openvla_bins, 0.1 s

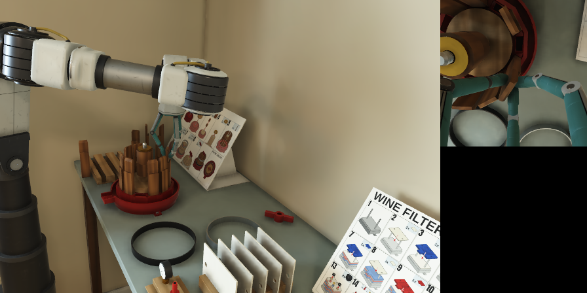R -171 26 1258, -10 93 36, 100 9 3, 4, tips 0 -14 199, 5 3 198, -6 3 198. Base. Camera 674, 6 -93 -37

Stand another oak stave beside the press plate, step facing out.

128 130 128 128 128 128 0 128 128 128 128 128 128 128 128 128 128 128 128
